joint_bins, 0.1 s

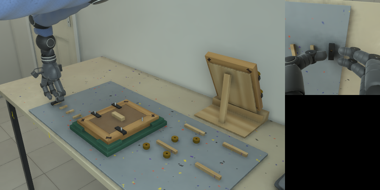R joints 94 1 -111 96 -69 1 95, 647 188 33, 0 0 -100, 0 100 0, 25, tips 0 -25 159, 15 23 160, -15 23 160. Torso joints 719. Base. Camera 153 -921 614, 61 66 -44, 73 -68 -1

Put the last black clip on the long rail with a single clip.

127 128 128 128 128 127 128 43 128 128 128 128 128 128 128 128 128 128 128 128 128
